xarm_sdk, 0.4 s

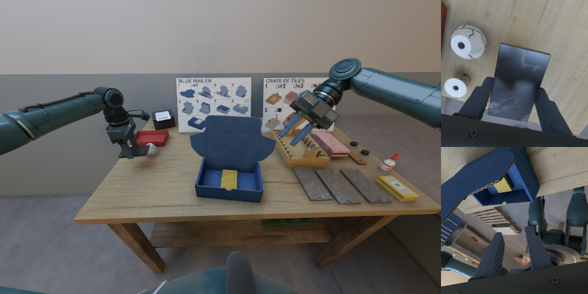R 489 -152 218, -37 57 -73, -28 -82 -50, 30. L 535 401 91, 0 0 -100, -97 -26 0, 57. Base. Head 6 37. Camera 116 9 454, 79 8 -60, 10 -99 0
right.set_servo_cartesian([488.8, -152.3, 218.4, -145.6, 27.4, -1.2])
right.set_gripper_position(232)
left.set_servo_cartesian([535.0, 401.3, 91.3, 179.8, 0.3, -75.0])
left.set_gripper_position(444)
base.move(0.0, 0.0, 0.0)
head.move(5.7, 37.1)

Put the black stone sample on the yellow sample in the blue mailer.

right.set_servo_cartesian([498.7, -142.9, 226.0, -145.9, 36.0, -14.5])
left.set_servo_cartesian([507.9, 315.7, 97.0, 179.8, 0.0, -58.5])
left.set_gripper_position(370)
base.move(0.0, -0.1, 0.0)
